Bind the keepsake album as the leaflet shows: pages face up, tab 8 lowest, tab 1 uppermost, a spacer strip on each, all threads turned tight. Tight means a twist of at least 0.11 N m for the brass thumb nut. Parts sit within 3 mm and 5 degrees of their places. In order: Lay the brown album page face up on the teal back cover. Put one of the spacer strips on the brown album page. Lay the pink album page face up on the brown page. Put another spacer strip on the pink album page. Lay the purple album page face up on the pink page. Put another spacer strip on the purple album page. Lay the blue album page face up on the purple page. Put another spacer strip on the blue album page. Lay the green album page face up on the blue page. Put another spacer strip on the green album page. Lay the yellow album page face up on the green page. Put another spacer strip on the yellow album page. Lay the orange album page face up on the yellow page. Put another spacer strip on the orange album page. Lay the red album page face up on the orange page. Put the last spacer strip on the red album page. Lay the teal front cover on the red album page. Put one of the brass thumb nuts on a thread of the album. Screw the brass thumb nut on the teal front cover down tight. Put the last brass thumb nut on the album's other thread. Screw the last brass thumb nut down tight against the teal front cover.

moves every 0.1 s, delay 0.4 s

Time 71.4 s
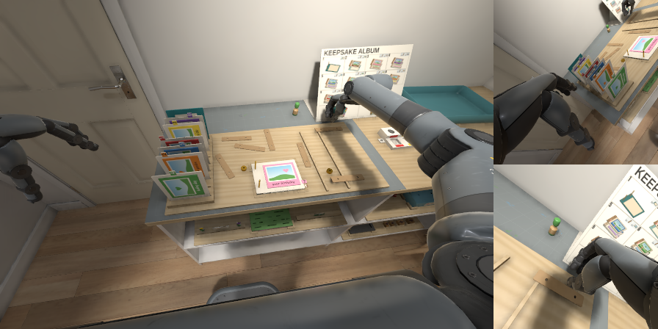C552 R592630417493600498484500599014t517532624i525562625m506562624r487540566e598568305 L417570301500600500480500402096t517513622i529394623m506393625r482393621e399516191 E492552

R500503498t500498500i500501500m500501500
R500506494
R500510491
R501512489i500501500
R500513492
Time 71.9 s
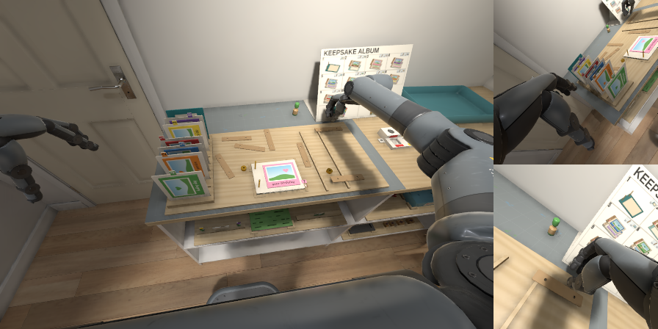C552 R592630417493600499484500599014t517532624i525562625m506562624r487540566e599568305 L417570301500600500480500402096t517513622i529394623m506393625r482393621e399516191 E492552

R500512495
R499510498
R499508499
R500505500
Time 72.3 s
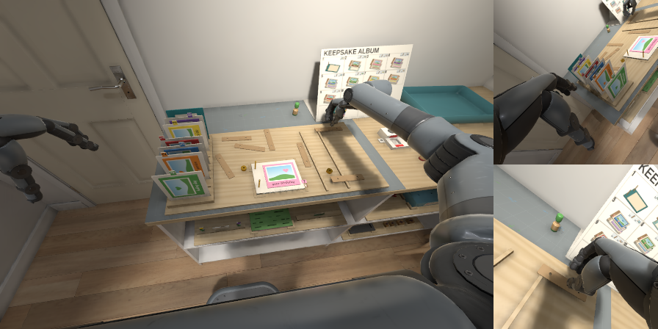C552 R592634414493600499484500599017t517530624i525563625m506563624r487540566e601569302 L417570301500600500480500402096t517513622i529394623m506393625r482393621e399516191 E492552

R500503500
hold
hold
hold
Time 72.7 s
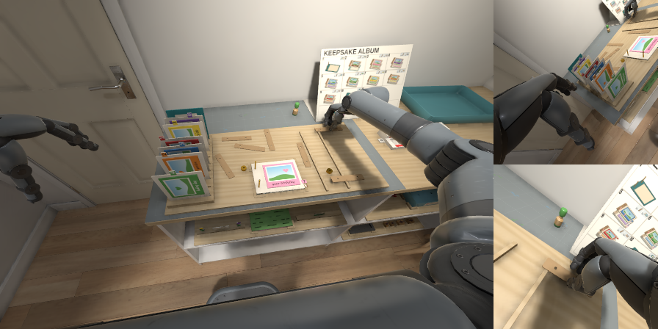C552 R592638412493600499484500599017t517530623i525564625m506563624r487540566e602571301 L417570301500600500480500402096t517513622i529394623m506393625r482393621e399516191 E492552

R500501500
Rt500503500i500498500m500498500
Rt500505500i500495500m500496500
hold
Rt500505500i500495500m500496500
Rt500505500i500495500m500496500
Rt500506500i500495500m500495500
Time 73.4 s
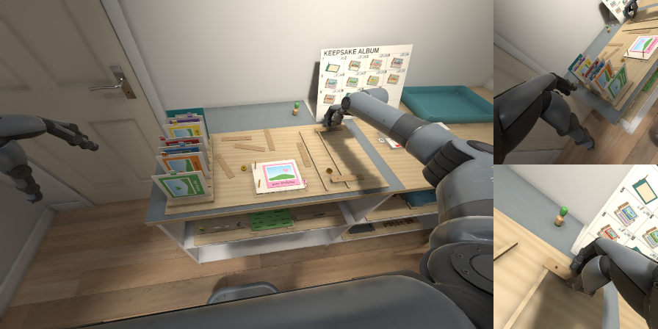C552 R592639413493600499484500599016t517530624i525563625m506562624r487540566e601571302 L417570301500600500480500402096t517513622i529394623m506393625r482393621e399516191 E492552

Rt500506500i499494500m500500499
Rt500503499i500498499m500498499
Rt501507498i500498499m500497499r500500499
Rt501511496i500497498m500494498r500500497
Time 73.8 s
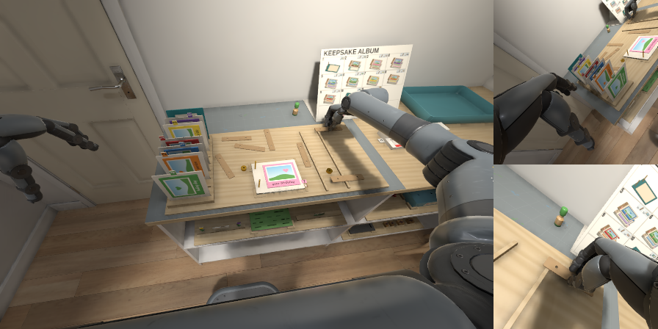C552 R592639413493600499484500599008t517534624i524557625m506559625r487540566e601571302 L417570301500600500480500402096t517513622i529394623m506393625r482393621e399516191 E492552

Rt501513496i500495498
Rm500494497r500500497
Rr500500497
R500500500
